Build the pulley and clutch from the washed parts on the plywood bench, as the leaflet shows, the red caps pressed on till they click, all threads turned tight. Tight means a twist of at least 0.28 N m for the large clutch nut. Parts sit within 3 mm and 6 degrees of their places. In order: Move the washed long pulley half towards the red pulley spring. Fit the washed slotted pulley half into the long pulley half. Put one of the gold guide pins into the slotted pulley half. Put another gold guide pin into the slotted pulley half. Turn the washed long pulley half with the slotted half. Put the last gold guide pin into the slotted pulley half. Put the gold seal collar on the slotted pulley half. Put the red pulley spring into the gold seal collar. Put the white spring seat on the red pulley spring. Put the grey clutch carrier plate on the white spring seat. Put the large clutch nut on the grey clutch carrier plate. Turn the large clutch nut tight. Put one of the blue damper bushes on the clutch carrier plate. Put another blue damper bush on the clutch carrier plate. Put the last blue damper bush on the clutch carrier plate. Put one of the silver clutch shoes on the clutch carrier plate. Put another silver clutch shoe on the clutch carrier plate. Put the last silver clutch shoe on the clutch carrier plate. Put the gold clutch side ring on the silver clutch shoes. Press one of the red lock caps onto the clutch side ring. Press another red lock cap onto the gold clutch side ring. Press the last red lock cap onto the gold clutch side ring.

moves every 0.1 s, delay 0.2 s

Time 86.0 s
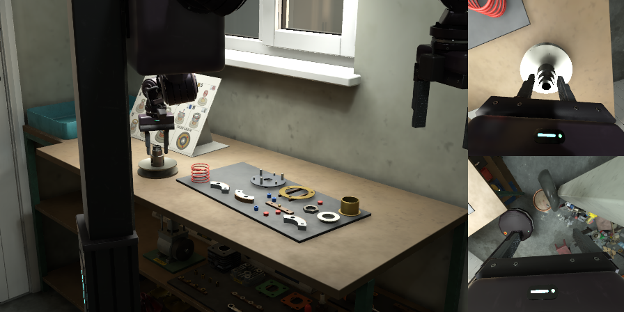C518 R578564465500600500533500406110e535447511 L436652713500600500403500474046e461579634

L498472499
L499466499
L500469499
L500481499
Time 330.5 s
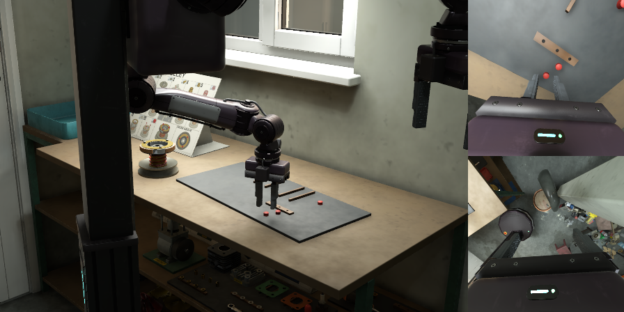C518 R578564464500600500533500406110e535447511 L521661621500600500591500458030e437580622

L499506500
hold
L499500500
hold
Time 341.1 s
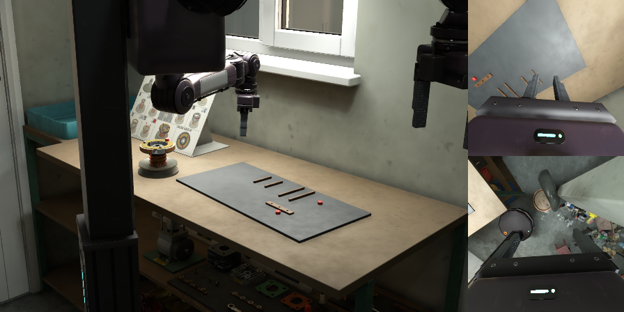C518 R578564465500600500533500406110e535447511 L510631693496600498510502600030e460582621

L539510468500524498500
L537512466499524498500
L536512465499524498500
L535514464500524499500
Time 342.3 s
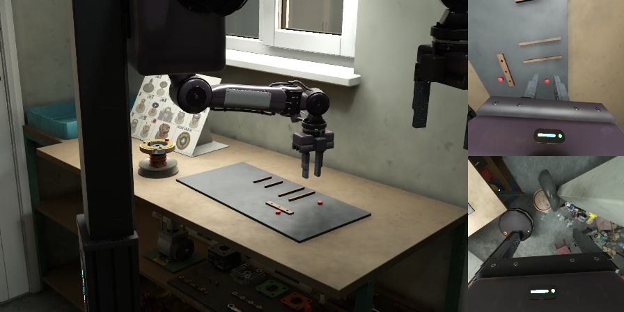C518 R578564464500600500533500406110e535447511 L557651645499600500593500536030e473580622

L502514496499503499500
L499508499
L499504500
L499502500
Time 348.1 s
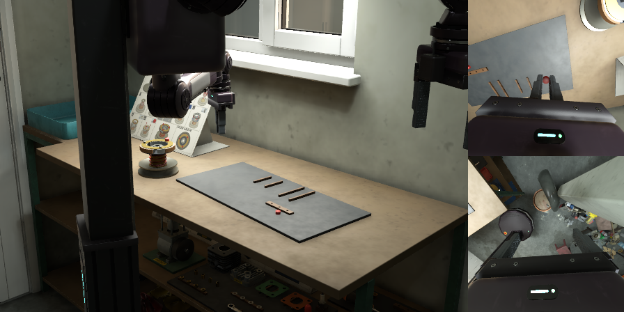C518 R578564465500600500533500406110e535447511 L483629696503600497458504591013e456583612

L446504509501475502500
L446504508501476502500
L447506506501476502500
L450509505501478502500
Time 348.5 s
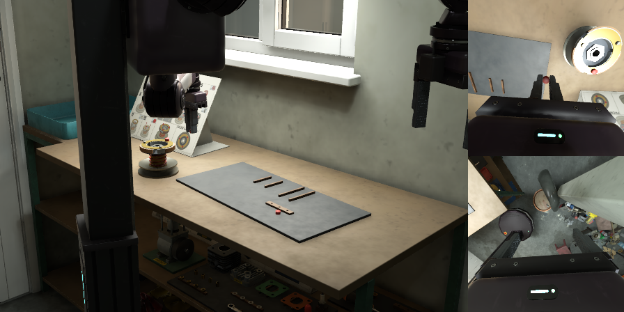C518 R578564465500600500533500406110e535447511 L459630701502600498427503568013e454583613

L463512503501484501500
L479514501501490501500
L490514500501495501500
L495511500
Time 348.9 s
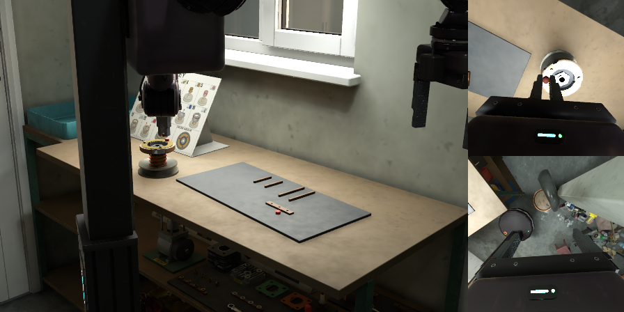C518 R578564465500600500533500406110e535447511 L441635704501600500411501545013e453583615

L499507499
L500504499
hold
L499501500
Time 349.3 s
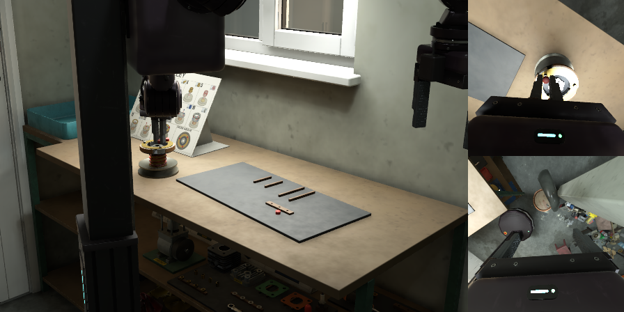C518 R578564465500600500533500406110e535447511 L439639704500600500409500542013e453583615

hold
hold
hold
hold
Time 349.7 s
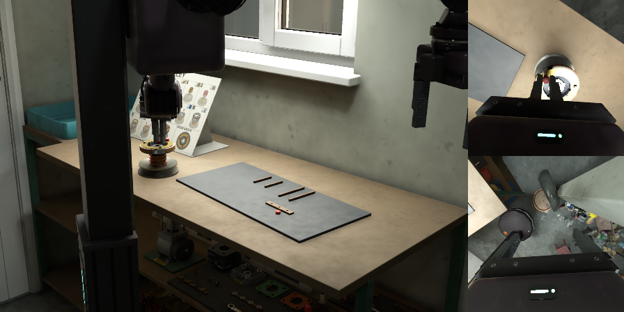C518 R578564465500600500533500406110e535447511 L439640704500600500409500542013e453583615

hold
L500500499
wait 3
L499504500
L499508500
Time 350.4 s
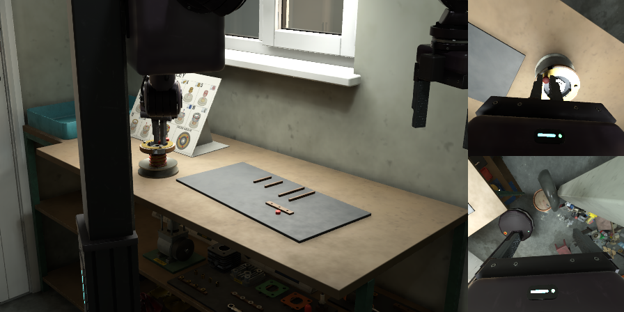C518 R578564465500600500533500406110e535447511 L439640704500600500409500542013e453583615

L499507500
L499503500
L499501500
hold
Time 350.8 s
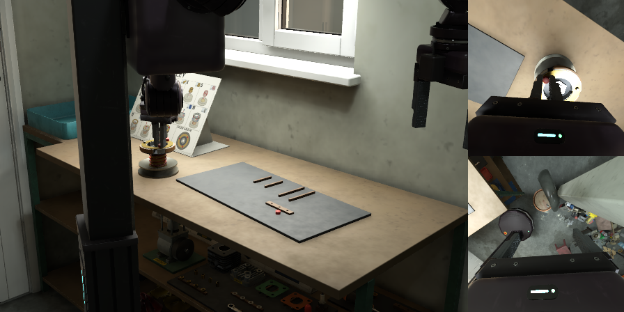C518 R578564465500600500533500406110e535447511 L439643704500600500409500542013e454583615

hold
L499502500
L499504500
L499506500
L499507500
L499507500
hold
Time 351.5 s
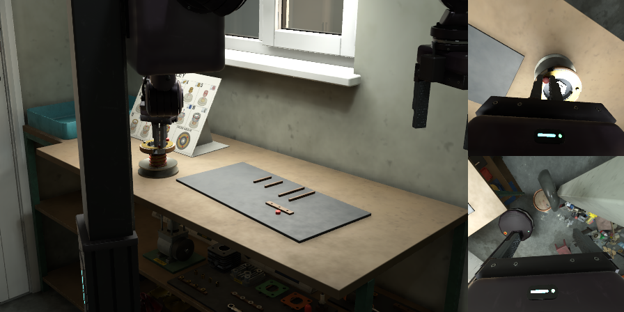C518 R578564464500600500533500406110e535447511 L439643703500600501409500542013e454583615

L499505500
L499502500
L499500500
L499498500
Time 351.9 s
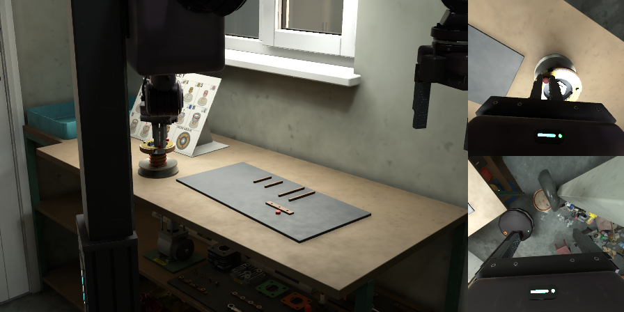C518 R578564464500600500533500406110e535447511 L439643703500600500409500542013e454583615

hold
L499497500
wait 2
L499498500
L499499500500500500513
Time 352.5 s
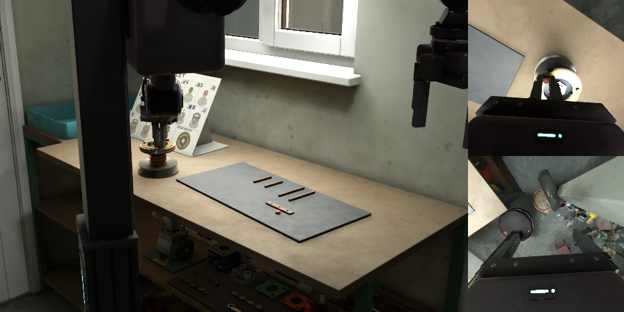C518 R578564465500600500533500406110e535447511 L439643703500600500409500542013e454583615

hold
hold
hold
hold
hold
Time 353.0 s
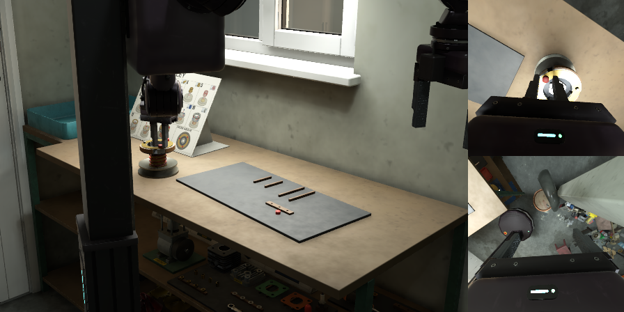C518 R578564465500600500533500406110e535447511 L439643704500600500409500542026e454583615

hold
hold
L500501499
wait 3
L501484499500502500500
L504471499500504500500
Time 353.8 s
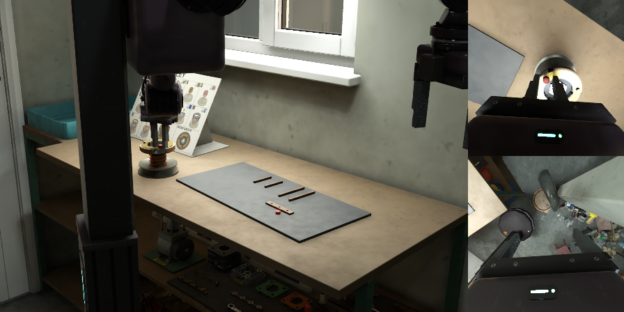C518 R578564465500600500533500406110e535447511 L439643703500600500409500542026e454583615

L509473498501509501500
L516483497501515501497
L528488497501525502500e499500492
L539489496501534503500e499500492
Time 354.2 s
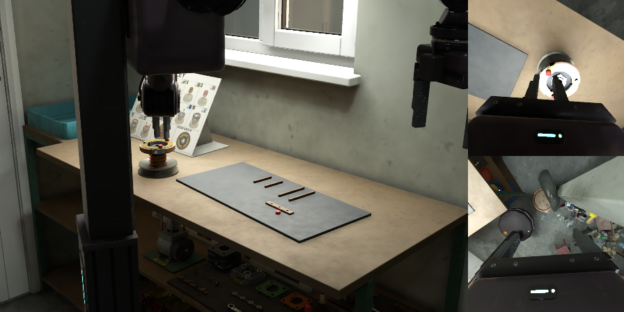C518 R578564465500600500533500406110e535447511 L443633703499600501414499552026e451583613

L545489493501539503500
L547490490501541502500
L548492486501541502500
L547495483501540503500
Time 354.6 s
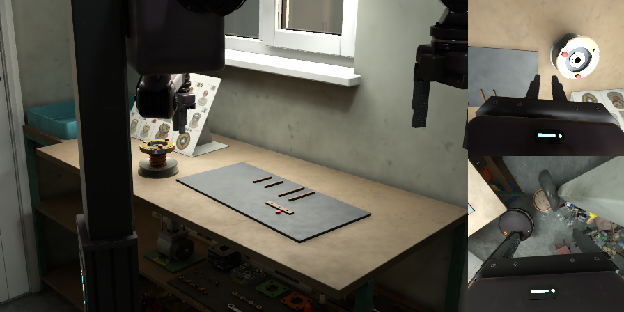C518 R578564465500600500533500406110e535447511 L460629701496600504452494588023e450583609

L546497481500540503500
L545499478500540502500
L543501475500540502500
L542504472499539502500
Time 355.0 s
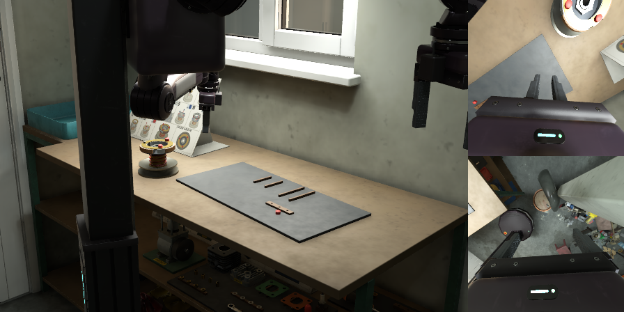C518 R578564464500600500533500406110e535447511 L482627693494600508512493599023e447582606

L540506470499538502500
L537509468499538501500
L535511465499537501500
L533512463498536502500
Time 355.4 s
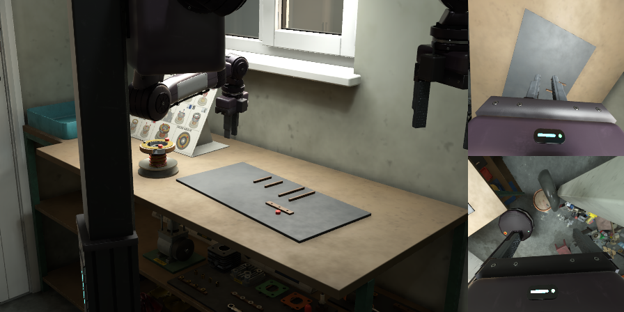C518 R578564464500600500533500406110e535447511 L500629680496599511566495575023e444582606

L529514462498536502500
L527516461498536501500
L524517458497535501500
L522518457497534501500
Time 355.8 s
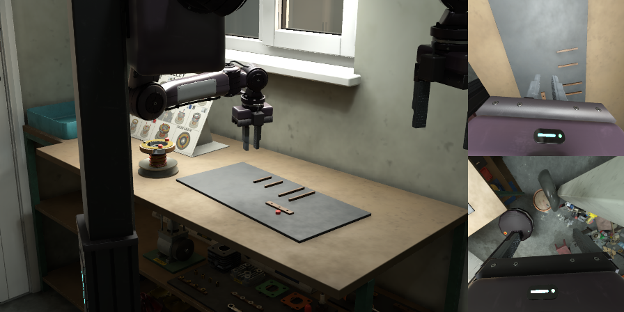C518 R578564464500600500533500406110e535447511 L514635663499599510596499528023e441582608

L519519456497534501500e505501511
L516519456497535501500
L514520456496534501500
L511521456496532501500
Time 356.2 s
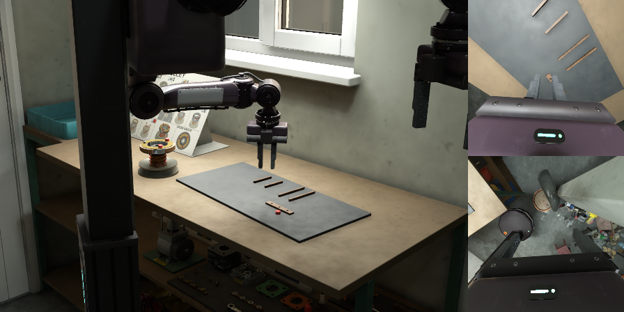C518 R578564464500600500533500406110e535447511 L524643644501600506597501475023e441582613

L508524463497527501500
L506525473497520501500
L503521485498511500500
L501514494499505499500
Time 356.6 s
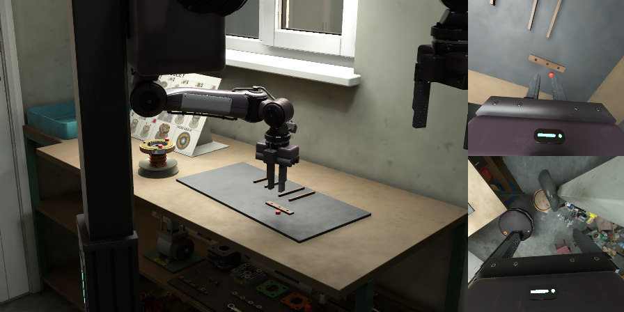C518 R578564464500600500533500406110e535447511 L528653626500600502576501435023e445582621

L499509499
L498505500
hold
L499500500
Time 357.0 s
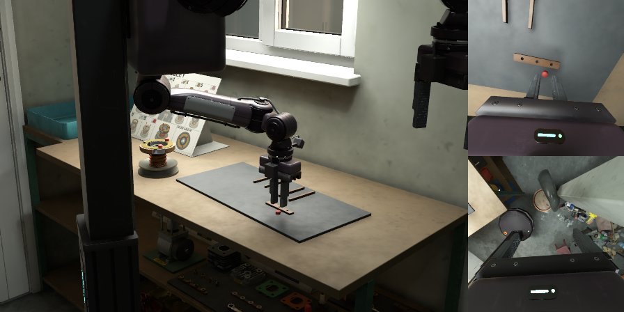C518 R578564464500600500533500406110e535447511 L529660623500600500571500429023e445581624

hold
L499500501
hold
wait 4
L499499501
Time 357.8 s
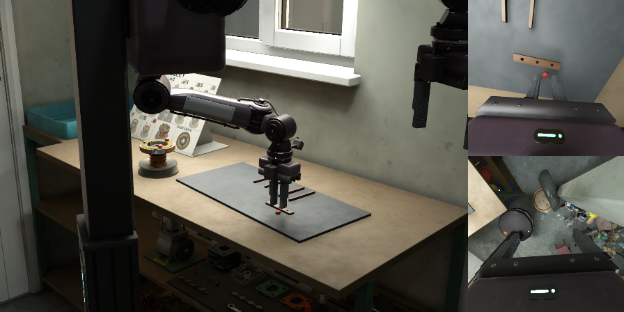C518 R578564464500600500533500406110e535447511 L529660624500600500571500429023e445581624

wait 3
L499509501
L499516501
L499513501
L499506501
L499502501
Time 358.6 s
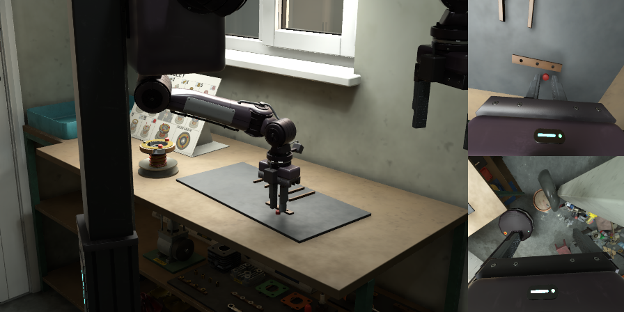C518 R578564464500600500533500406110e535447511 L529664624500600500571500429023e446581627

hold
hold
L499500500500500500477
hold
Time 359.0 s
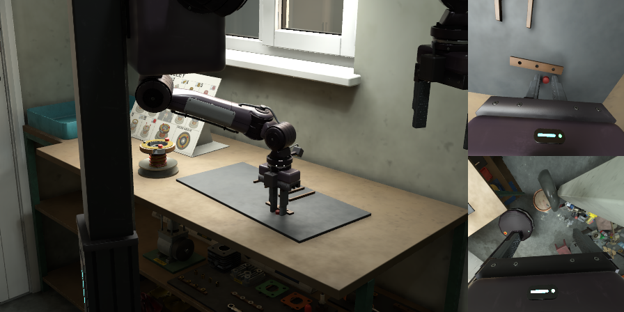C518 R578564464500600500533500406110e535447511 L529665624500600500571500429023e446581627

L499499500
hold
hold
hold
L498499500
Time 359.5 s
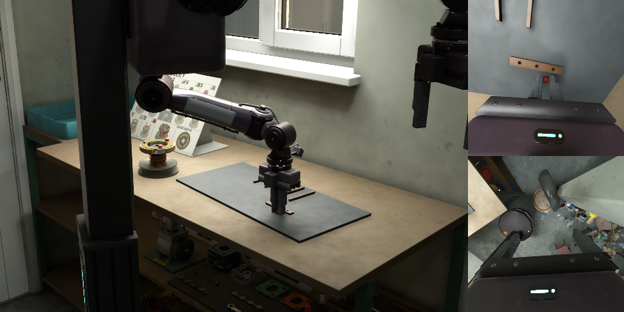C518 R578564464500600500533500406110e535447511 L529665624500600500571500429013e446581627

L499492500
L499486501
L499488501
L499493500
L499496500
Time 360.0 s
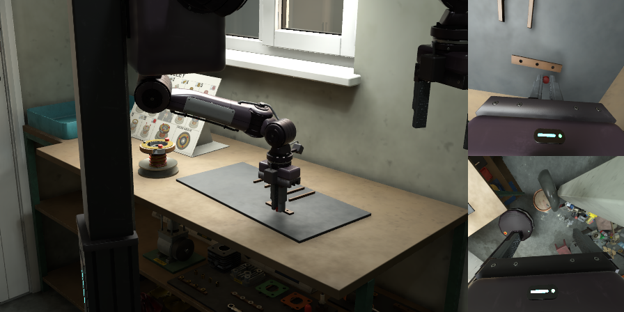C518 R578564464500600500533500406110e535447511 L529662624500600500571500429013e445581625

hold
hold
L498486504500498500500
L497474509501494500500
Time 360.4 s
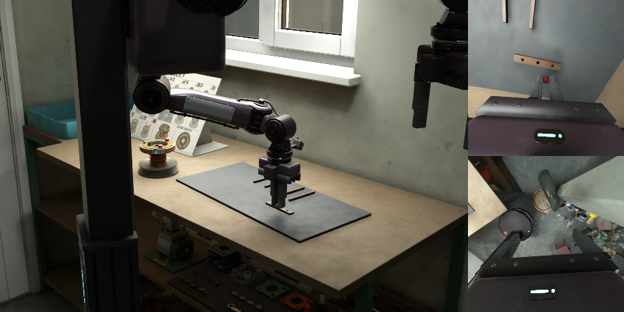C518 R578564464500600500533500406110e535447511 L529660624500600500571500429013e445581624

L494475517502488500500
L491481527503483500500
L488483538504475500500
L485483547504469500500
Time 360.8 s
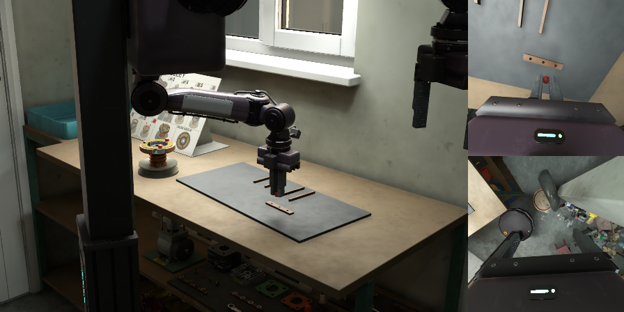C518 R578564464500600500533500406110e535447511 L528651629500600502579501439013e442582617

L483483550505467500500
L480483549505466500500
L477483548505466499500
L475483547505466499500
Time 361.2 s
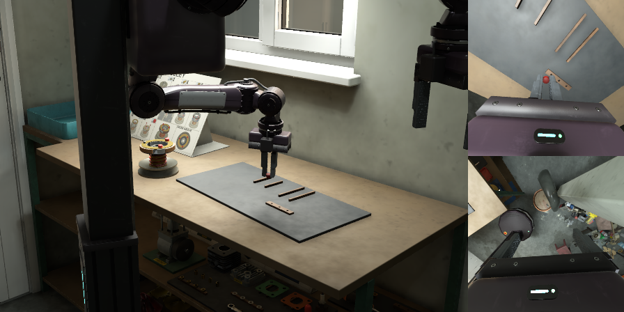C518 R578564464500600500533500406110e535447511 L521644649498600508598504482013e441582613

L473484546505466499500
L471485544504466498500
L468485542504466498500e506501502
L466486541504465499500
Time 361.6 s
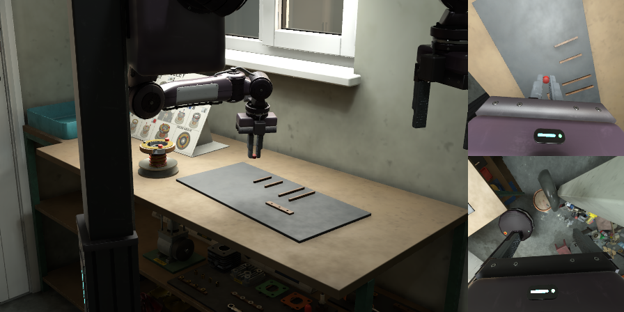C518 R578564464500600500533500406110e535447511 L510637670494599512594502534013e441582611

L464487539504465499500
L462488537504465498500
L459489535504463497500
L457491533503462497500
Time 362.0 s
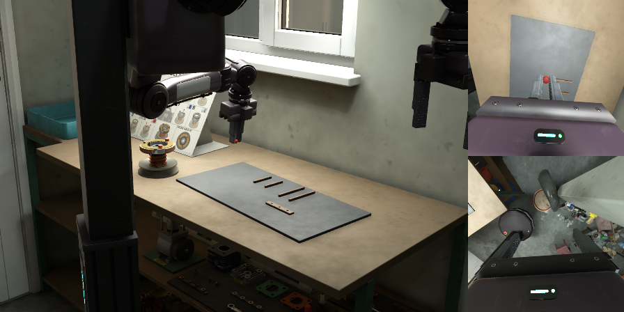C518 R578564465500600500533500406110e535447511 L495631687490599513563496577013e443582613

L455492530503462497500
L454493528503462497500
L452496525502461497500
L451499522502460497500
